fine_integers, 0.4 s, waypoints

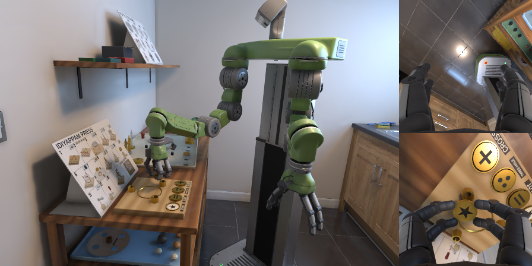R 552 -122 918, 0 0 -100, -9 100 0, 30, tips 18 -24 130, 18 22 130, -18 21 130, -18 -22 131. L 357 392 953, 0 0 -100, 0 -100 0, 126, tips 18 74 147, 18 -74 147, -18 -74 147, -18 74 147. Base. Camera 979 749 1378, -57 -78 -26, -81 58 4
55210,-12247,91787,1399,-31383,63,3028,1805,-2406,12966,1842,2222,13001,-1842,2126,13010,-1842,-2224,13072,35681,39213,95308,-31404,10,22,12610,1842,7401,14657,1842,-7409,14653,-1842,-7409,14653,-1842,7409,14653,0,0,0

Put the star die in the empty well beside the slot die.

57215,1247,90972,6441,-30805,27,1547,1806,-2017,12781,1842,1366,12643,-1842,1270,12645,-1842,-1136,12490,35671,39240,95293,-31406,9,3,12610,1842,7402,14656,1842,-7410,14652,-1842,-7410,14652,-1842,7410,14652,1,-1,-1
